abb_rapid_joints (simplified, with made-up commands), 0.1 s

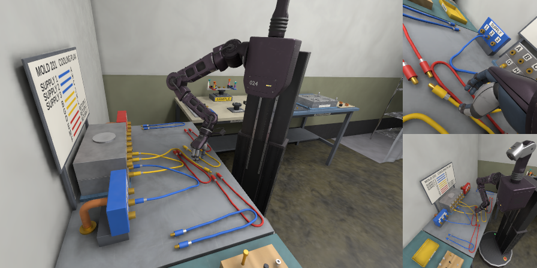R joints 33 60 -114 125 -28 -71 119, 248 -189 53, 4 7 -100, 100 -9 3, 26, tips 12 20 104, 20 59 105, 5 59 105, -8 34 55, -18 32 50. Torso joints 840. Base. Camera 909 234 572, -76 -49 -44, -57 82 7
MoveAbsJ [33.5,60.3,-114.2,125.2,-27.7,-71.0,119.4], v10, fine, tool0;
g_MoveTo 26.2;
Set_thumb [12.4,20.0,104.4];
Set_index [19.9,58.8,105.1];
Set_middle [5.2,58.7,105.0];
Set_ring [-8.3,34.0,55.4];
Set_little [-18.2,32.4,50.0];
Set_torso [840.1];
Set_base [0.0,0.0,0.0];

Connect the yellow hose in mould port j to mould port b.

MoveAbsJ [32.7,56.7,-113.4,123.3,-26.4,-71.7,118.9], v150, fine, tool0;
g_MoveTo 19.7;
Set_thumb [13.4,25.0,103.4];
Set_index [19.9,56.8,105.1];
Set_middle [5.2,56.7,105.0];
Set_ring [-8.3,34.1,54.7];
Set_little [-18.0,32.4,50.0];
Set_base [0.2,0.0,0.0];
